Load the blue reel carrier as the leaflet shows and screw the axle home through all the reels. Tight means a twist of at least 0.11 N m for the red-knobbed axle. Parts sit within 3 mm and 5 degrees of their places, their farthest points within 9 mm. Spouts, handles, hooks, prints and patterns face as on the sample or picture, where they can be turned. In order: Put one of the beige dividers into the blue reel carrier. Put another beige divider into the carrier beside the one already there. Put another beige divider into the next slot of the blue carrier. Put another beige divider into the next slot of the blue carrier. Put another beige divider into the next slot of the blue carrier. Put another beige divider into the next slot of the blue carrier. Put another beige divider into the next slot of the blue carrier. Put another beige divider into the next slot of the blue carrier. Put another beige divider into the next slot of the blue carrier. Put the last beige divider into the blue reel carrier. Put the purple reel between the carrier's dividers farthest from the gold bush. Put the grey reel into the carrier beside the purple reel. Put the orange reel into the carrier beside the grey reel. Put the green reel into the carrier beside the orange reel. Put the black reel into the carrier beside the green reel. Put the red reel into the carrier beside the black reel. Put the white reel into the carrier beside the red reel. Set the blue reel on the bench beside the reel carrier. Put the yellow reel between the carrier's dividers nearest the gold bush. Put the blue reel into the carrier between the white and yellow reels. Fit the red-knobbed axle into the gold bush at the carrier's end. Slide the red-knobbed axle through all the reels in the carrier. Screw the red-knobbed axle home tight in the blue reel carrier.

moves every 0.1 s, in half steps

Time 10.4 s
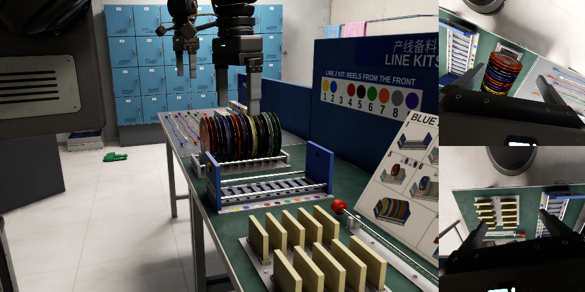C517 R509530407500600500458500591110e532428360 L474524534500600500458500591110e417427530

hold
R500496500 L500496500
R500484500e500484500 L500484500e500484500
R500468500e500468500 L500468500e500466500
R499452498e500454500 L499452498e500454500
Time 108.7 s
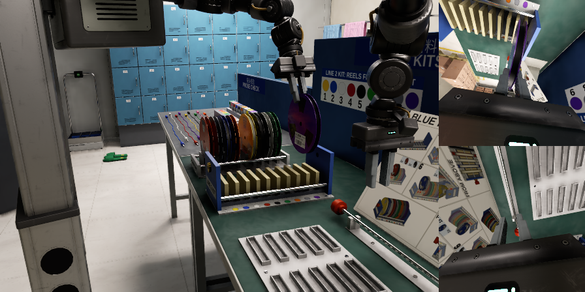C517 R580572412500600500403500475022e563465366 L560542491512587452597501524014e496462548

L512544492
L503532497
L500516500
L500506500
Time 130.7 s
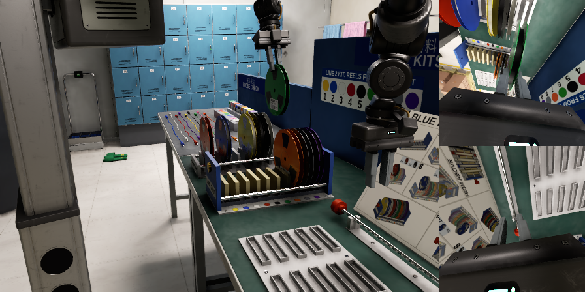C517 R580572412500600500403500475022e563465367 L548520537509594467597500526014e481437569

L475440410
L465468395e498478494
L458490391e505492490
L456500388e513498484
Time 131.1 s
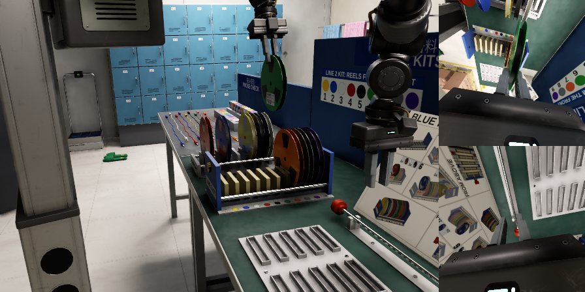C517 R580572412500600500403500475022e563465367 L541514516509594467597500526014e480432568

L464516391
L475540397
L488566410
L503586424
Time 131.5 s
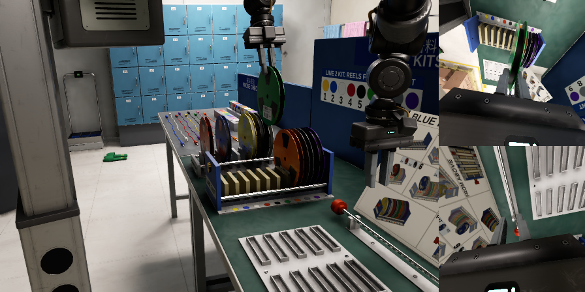C517 R580572412500600500403500475022e563465367 L537523497509594467597500525014e487437562

L512600437
L514604443e538574449
L512596450e532564451
L510582454
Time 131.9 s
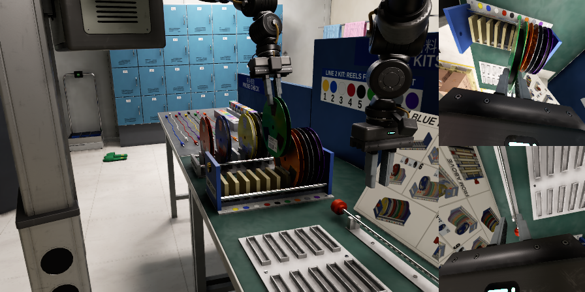C517 R580573412500600500403500475022e563466366 L539542487508594467597500525014e494451552

L508556467
L503530485
hold
hold
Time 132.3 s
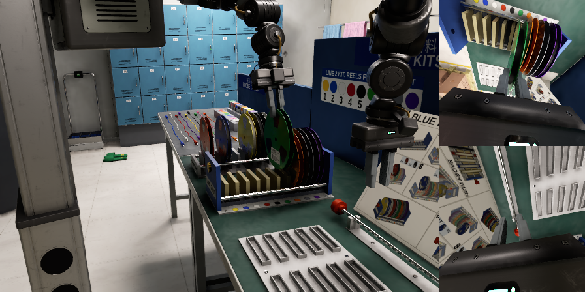C517 R580572412500600500403500475022e563465366 L540549482509594467597500525014e497457547

hold
hold
hold
L499522498
L499546498
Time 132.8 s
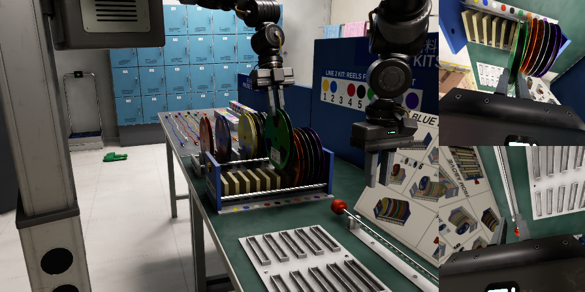C517 R580572412500600500403500475022e563465366 L540550482509594467597500525014e497458547

L497564500
L500562503
L498552501
L499536498
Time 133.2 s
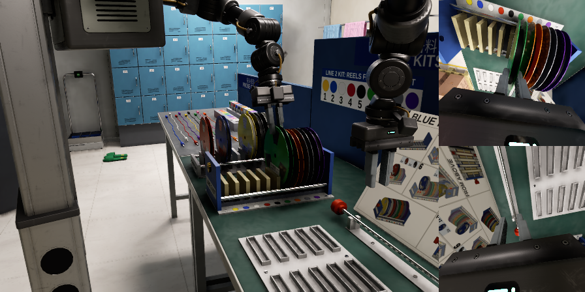C517 R580572412500600500403500475022e563465366 L540562482509594467597500525014e497467545

L499518498
L500506500
hold
hold
